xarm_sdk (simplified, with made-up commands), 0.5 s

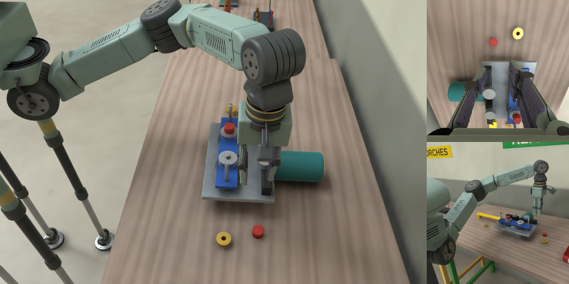R 754 -216 165, -1 1 -100, -100 0 1, 37. Base. Camera 708 -646 670, -6 70 -71, 100 7 -1
arm.set_servo_cartesian([754.4, -216.4, 165.1, 179.6, 0.3, -90.2])
arm.set_gripper_position(264)
base.move(0.0, 0.0, 0.0)

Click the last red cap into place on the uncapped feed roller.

arm.set_servo_cartesian([767.3, -253.2, 77.2, 180.0, 0.1, -90.2])
base.move(0.0, 0.2, 0.0)
